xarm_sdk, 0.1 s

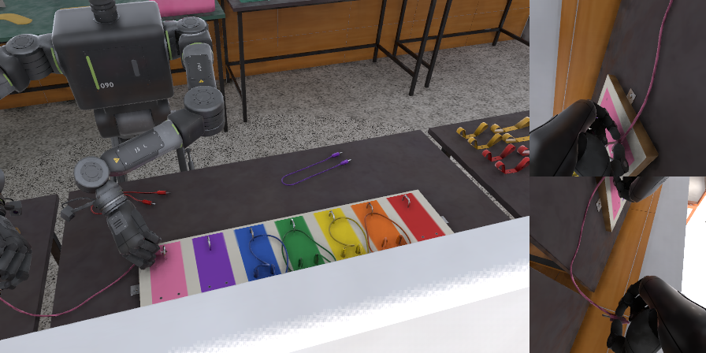R 712 -242 119, 78 -37 -50, 42 91 0, 0, tips 18 35 106, 19 55 108, 6 45 63, -10 43 56, -22 42 51. L 630 31 28, 0 55 -84, -100 0 0, 1, tips 17 -34 107, 19 -55 108, 6 -44 67, -10 -42 59, -21 -41 54. Base. Camera 1254 126 748, -74 19 -65, 26 97 -1
right.set_servo_cartesian([711.7, -242.2, 119.3, -179.8, 59.9, 155.0])
right.set_gripper_position(1)
right.move_thumb(17.5, 34.9, 106.2)
right.move_index(18.6, 55.3, 108.0)
right.move_middle(6.5, 44.6, 62.9)
right.move_ring(-10.0, 43.0, 55.6)
right.move_little(-21.8, 41.5, 51.0)
left.set_servo_cartesian([629.6, 31.4, 27.8, -179.8, 33.1, -89.9])
left.set_gripper_position(7)
left.move_thumb(17.3, -34.0, 106.6)
left.move_index(19.0, -55.4, 108.2)
left.move_middle(6.1, -44.2, 66.5)
left.move_ring(-10.4, -41.5, 59.0)
left.move_little(-21.3, -40.9, 53.6)
base.move(0.0, 0.0, 0.0)

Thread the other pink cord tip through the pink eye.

right.set_servo_cartesian([711.8, -242.5, 119.3, -179.8, 59.9, 155.1])
right.set_gripper_position(0)
right.move_thumb(17.7, 40.8, 103.2)
right.move_index(19.8, 49.4, 104.9)
right.move_middle(6.5, 44.7, 62.8)
right.move_ring(-10.1, 43.3, 55.4)
right.move_little(-21.4, 41.5, 51.1)
left.set_servo_cartesian([626.8, 47.1, 25.5, -180.0, 33.1, -89.9])
left.set_gripper_position(0)
left.move_thumb(17.6, -37.4, 105.0)
left.move_index(19.5, -51.9, 106.3)
left.move_middle(6.0, -44.3, 66.5)
left.move_ring(-9.7, -40.9, 59.7)
left.move_little(-21.3, -41.0, 53.1)
base.move(0.0, 0.1, 0.0)
